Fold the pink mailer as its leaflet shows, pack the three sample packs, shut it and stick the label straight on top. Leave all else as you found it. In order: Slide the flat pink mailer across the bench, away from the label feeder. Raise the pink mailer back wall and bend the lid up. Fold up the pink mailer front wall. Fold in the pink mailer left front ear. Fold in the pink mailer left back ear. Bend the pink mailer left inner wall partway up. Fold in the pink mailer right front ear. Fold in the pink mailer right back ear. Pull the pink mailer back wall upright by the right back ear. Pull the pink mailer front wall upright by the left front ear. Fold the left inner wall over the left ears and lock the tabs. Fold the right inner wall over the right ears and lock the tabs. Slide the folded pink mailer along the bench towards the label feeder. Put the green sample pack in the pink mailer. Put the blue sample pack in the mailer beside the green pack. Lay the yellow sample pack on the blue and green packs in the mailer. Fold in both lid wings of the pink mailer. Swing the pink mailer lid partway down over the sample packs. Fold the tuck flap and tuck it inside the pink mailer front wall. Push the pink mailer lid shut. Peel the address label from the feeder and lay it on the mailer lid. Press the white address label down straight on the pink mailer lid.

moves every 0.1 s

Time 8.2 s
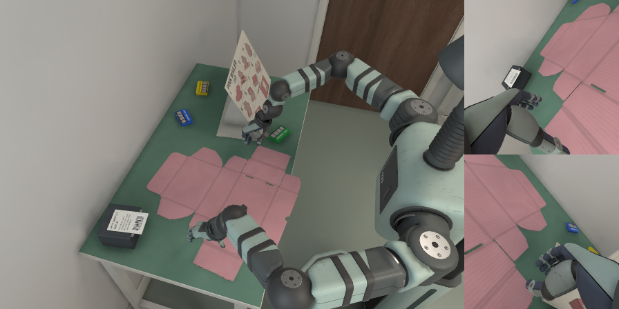C549 R520740475519598491411521541026t513520604i518558605m503559605r490559602e591663492 L482740372509599496590490458080t513510603i518411604m503411605r489410602e529663307

R501507499 L501507500
R501519499 L502518500
R501526499 L503526500
R501527499500501500500 L503526501
R501523498 L503523500500500500500
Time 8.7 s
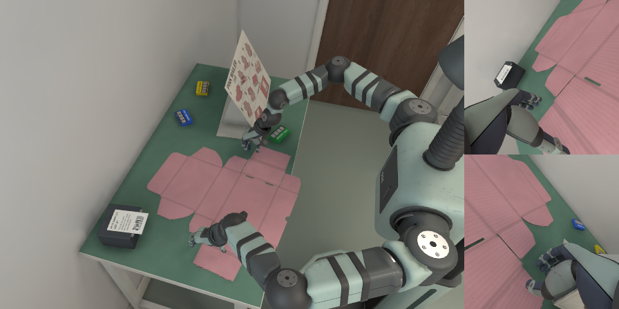C549 R520751474519598491411521541026t513520604i518558605m503559605r490559602e590667491 L482751372510599496590490458080t513510603i518411604m503411605r489410602e529668308

R503519498500500500500e497514497 L503518499
R503513499 L503512498
R503509499 L503509498
R503505499 L502505499
hold
